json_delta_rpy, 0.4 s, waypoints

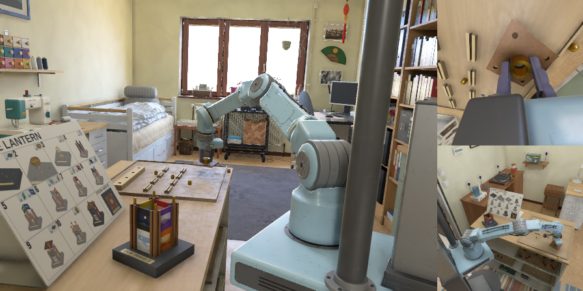R 673 -350 64, 15 -9 -98, -53 -85 0, 30. Base. Camera -179 821 413, 54 -82 -19, -83 -56 4

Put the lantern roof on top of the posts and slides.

{"arm": {"position": {"x": -67.4, "y": 134.0, "z": 29.4}, "rotation": {"roll": -0.5, "pitch": 0.4, "yaw": -2.6}, "grip": 0.00}, "base": {"forward": -0.1, "left": 0.2, "turn_left": 0.0}}
